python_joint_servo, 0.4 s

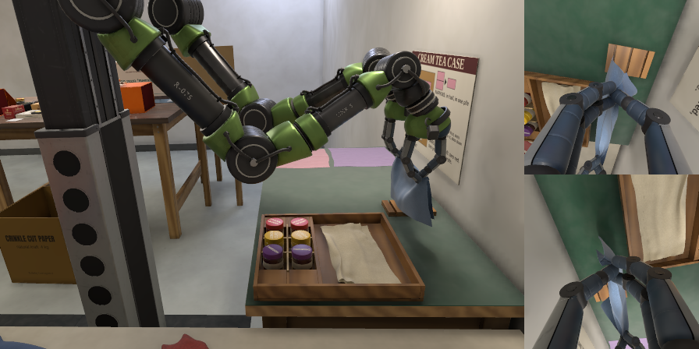R joints -13 32 90 -13 -83 -163, 682 -107 186, 0 0 -100, -99 11 0, 0, tips 0 1 144, 12 9 146, -12 3 146. L joints -16 33 87 -13 -82 -162, 683 69 186, 0 -1 -100, 100 7 0, 0, tips 0 8 146, 12 -3 147, -12 -1 146. Torso joints 670. Base. Camera 382 -875 487, -7 93 -35, 100 6 -5
right.servo_j([-0.234, 0.553, 1.566, -0.227, -1.448, -2.849])
right.gripper.move(0.000)
right.move_thumb(0.000, 0.001, 0.144)
right.move_index(0.012, 0.009, 0.146)
right.move_middle(-0.012, 0.003, 0.146)
left.servo_j([-0.283, 0.577, 1.525, -0.224, -1.436, -2.828])
left.gripper.move(0.000)
left.move_thumb(0.000, 0.008, 0.146)
left.move_index(0.012, -0.003, 0.147)
left.move_middle(-0.012, -0.001, 0.146)
torso.move(0.670)
base.move(0.000, 0.000, 0.000)

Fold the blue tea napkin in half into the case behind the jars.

right.servo_j([-0.237, 0.553, 1.564, -0.230, -1.448, -2.847])
right.move_thumb(0.000, 0.020, 0.132)
right.move_index(0.012, -0.007, 0.139)
right.move_middle(-0.012, -0.013, 0.137)
left.servo_j([-0.280, 0.576, 1.527, -0.221, -1.435, -2.830])
left.move_thumb(0.000, -0.016, 0.133)
left.move_index(0.012, 0.017, 0.137)
left.move_middle(-0.012, 0.016, 0.137)
base.move(0.000, -0.087, 0.002)
